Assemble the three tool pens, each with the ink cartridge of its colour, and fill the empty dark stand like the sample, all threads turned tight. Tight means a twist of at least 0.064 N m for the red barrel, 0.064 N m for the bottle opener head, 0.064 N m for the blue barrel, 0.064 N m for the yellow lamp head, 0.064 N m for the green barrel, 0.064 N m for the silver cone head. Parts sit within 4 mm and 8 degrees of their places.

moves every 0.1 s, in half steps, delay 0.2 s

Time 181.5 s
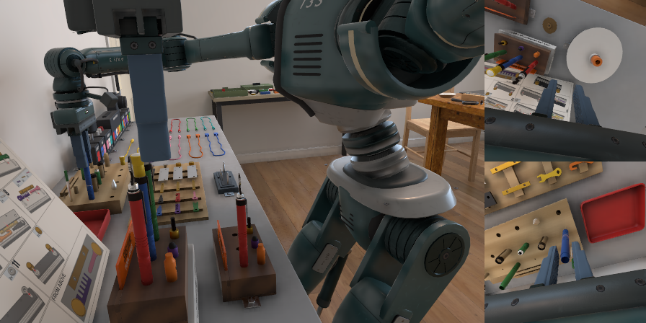C518 R409560443500600500517500402022e456504502 L483520317500600500522500403027e551483291

hold
hold
R500502500500504500500
R500506500500520500500e501496502
R500510500500542500500
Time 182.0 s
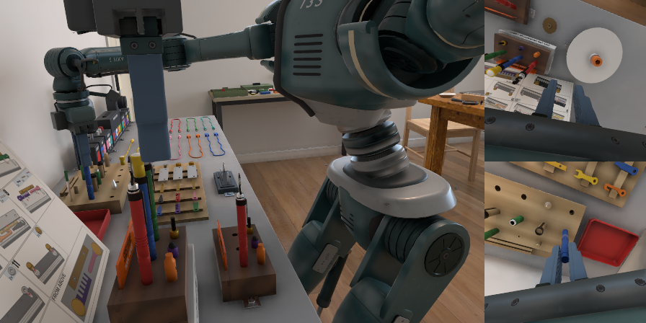C518 R409560443500600500566500424012e456503503 L483520317500600500522500403027e551483291

R500510500500574500500
R500510500500602500500
R500510500502616501500
R500510500502618501500
R500510500501618502500
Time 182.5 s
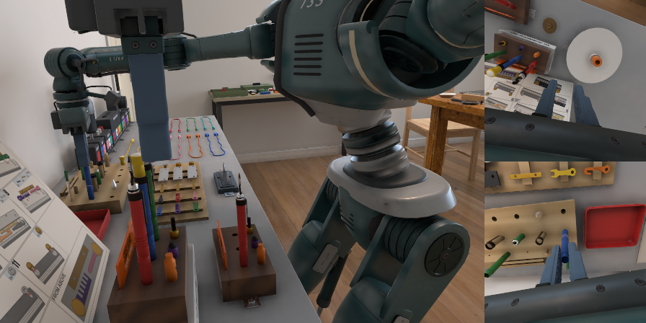C518 R409560443500600500520500402012e456503502 L483520317500600500522500403027e551483291

R500510500499618502500
R499510502500618500500
R499512502500618500500
R500510500502618501500
R500510500502618501500
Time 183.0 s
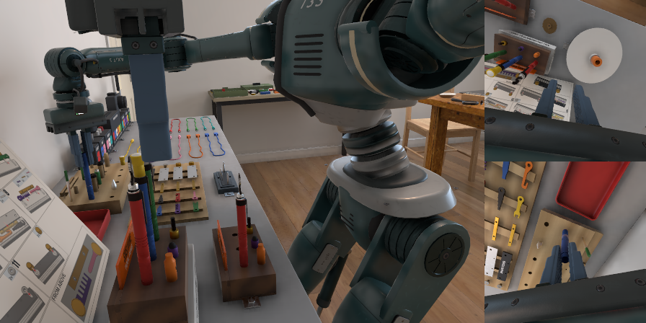C518 R409560443500600500423500436012e456504502 L483520317500600500522500403027e551483291

R500512500502618501500
R500512500501618502500
R500512500501618502500
R499512502500620500500e501502502
R499512502500618500500
